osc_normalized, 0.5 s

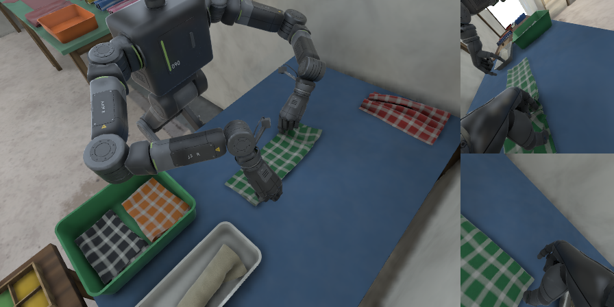R 541 -160 70, -24 -2 -97, 97 7 -24, 48, tips 15 4 125, 15 90 126, 6 44 74, -10 40 66, -21 39 60. L 430 135 18, -1 0 -100, -3 100 0, 30, tips 15 -16 124, 15 -78 125, 7 -43 74, -10 -40 66, -22 -39 60. Base. Camera 778 -454 740, -48 39 -79, 74 66 -12

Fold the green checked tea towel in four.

[0.000, 0.000, 0.000, 0.000, 0.000, 0.000, 0.00, 0.000, 0.000, 0.000, 0.000, 0.000, 0.000, 0.000, 0.000, 0.000, 0.000, 0.000, 0.000, 0.000, 0.000, 0.000, -0.001, 0.042, -0.001, 0.000, 0.000, 0.000, 0.38, 0.000, 0.000, 0.000, 0.000, 0.000, 0.000, 0.000, 0.000, 0.000, 0.000, 0.000, 0.000, 0.000, 0.000, 0.000, 0.000, 0.000, 0.000]
